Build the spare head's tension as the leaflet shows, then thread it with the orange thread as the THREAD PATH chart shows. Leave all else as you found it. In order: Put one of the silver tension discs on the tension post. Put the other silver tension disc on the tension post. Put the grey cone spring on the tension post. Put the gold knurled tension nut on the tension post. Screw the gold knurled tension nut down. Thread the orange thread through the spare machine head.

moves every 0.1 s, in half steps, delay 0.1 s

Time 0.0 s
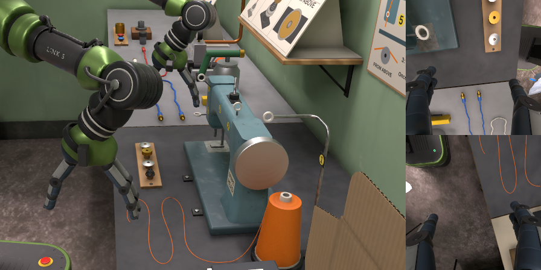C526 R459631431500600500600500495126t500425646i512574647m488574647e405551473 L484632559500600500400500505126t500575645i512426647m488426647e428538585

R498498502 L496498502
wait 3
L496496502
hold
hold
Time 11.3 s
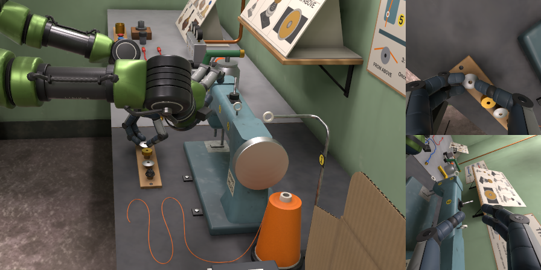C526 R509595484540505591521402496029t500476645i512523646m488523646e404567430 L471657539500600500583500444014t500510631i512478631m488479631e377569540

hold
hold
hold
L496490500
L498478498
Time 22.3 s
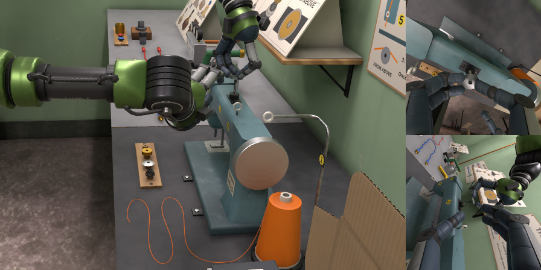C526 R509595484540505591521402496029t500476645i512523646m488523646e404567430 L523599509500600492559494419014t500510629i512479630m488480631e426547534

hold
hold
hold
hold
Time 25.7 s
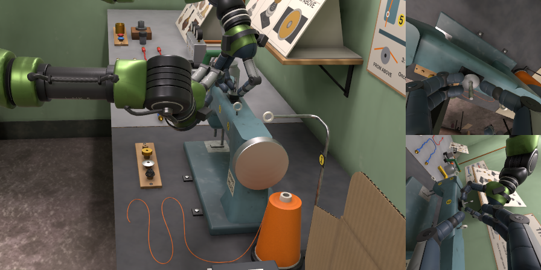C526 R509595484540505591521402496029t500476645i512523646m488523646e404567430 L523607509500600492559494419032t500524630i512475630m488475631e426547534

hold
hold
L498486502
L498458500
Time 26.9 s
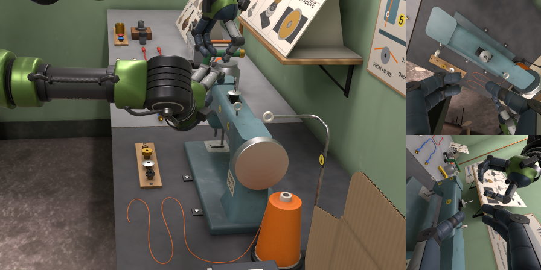C526 R509595484540505592521402496029t500476645i512523646m488523646e404567430 L507589513501600493561494421038t500528630i512473630m488473631e412557536

L390570520502480502500
L404594510502478502500
L416606504504476501500
L424614501504474501500
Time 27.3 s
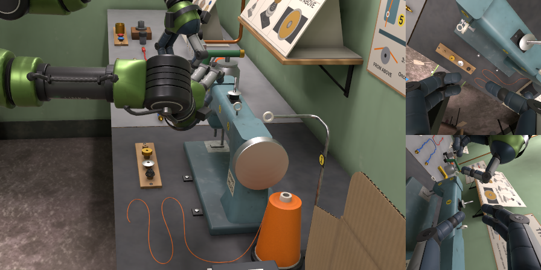C526 R509595484540505591521402496029t500476645i512523646m488523646e404567430 L489603516501600494571495430038t500528630i512473630m488473631e392566537

L430616501504472501500
L436620500504472501500
L445624499504470501500
L457628497504468501500
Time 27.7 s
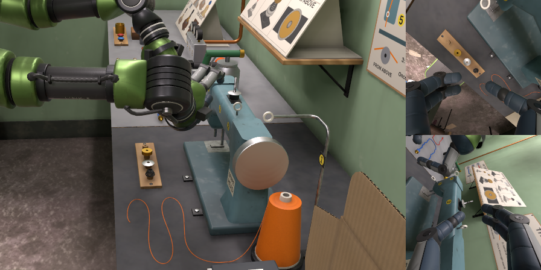C526 R509595484540505591521402496029t500476645i512523646m488523646e404567430 L478624516500600497582498443038t500528630i512473630m488473631e378569537

L471622498504468501500
L484604498504470500500
L492578497504478500500
L494550497502486500500
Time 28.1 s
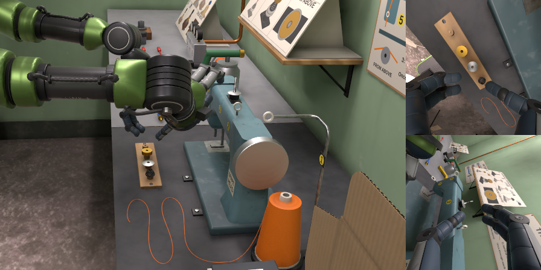C526 R509595484540505591521402496029t500476645i512523646m488523646e404567430 L475643515500600499591500458038t500528630i512473630m488473631e375569537

L496526499502492498500
hold
L498504500
L498500500500500500500
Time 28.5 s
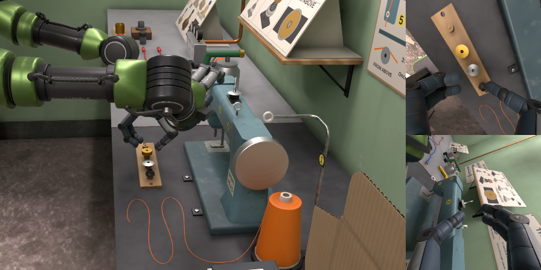C526 R509595484540505591521402496029t500476645i512523646m488523646e404567430 L475646515500600500592500461038t500528630i512473630m488473631e376569537

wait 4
L500498500
hold
hold
hold
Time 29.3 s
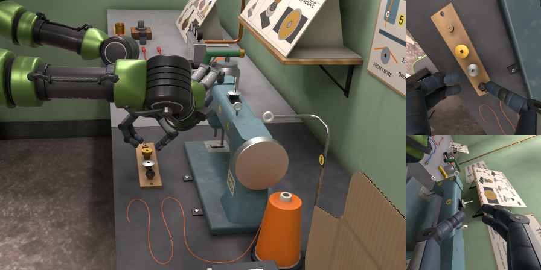C526 R509595484540505591521402496029t500476645i512523646m488523646e404567430 L475646515500600500592500461038t500528630i512473630m488473631e376569537

L502524502
L505548505
L503558506
L500548504
L498532502
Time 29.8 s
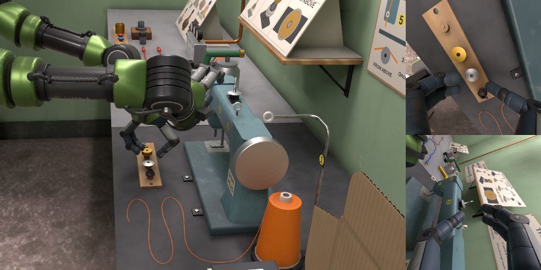C526 R509595484540505591521402496029t500476645i512523646m488523646e404567430 L476654516500600500592500461038t500528630i512473630m488473631e379568536

L498518500
hold
L498502500
hold
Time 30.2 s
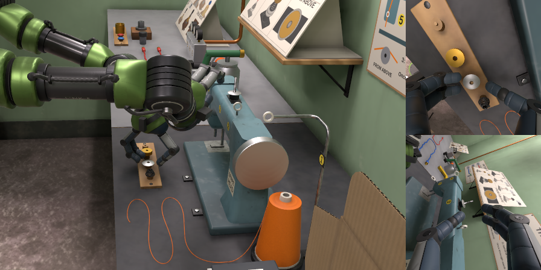C526 R509595484540505591521402496029t500476645i512523646m488523646e404567430 L476657516500600500592500461038t500528630i512473630m488473631e380568536

hold
Lt500495500i500505500m500505500
hold
Lt500495500i500505500m500505500
Lt500495500i500505500m500505500
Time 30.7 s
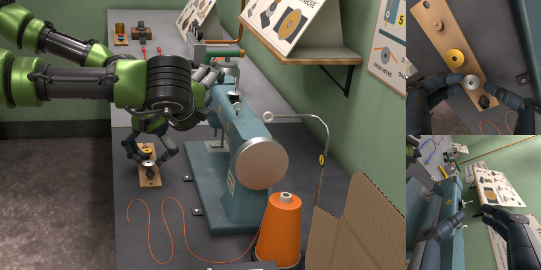C526 R509595484540505591521402496029t500476645i512523646m488523646e404567430 L476657516500600500592500461029t500523630i512478630m488477631e381568536

Lt500495500i500505500m500505500
Lt500495500i500505500m500505500
Lt500495500i500505500m500505500
Lt500495500i500505500m500505500
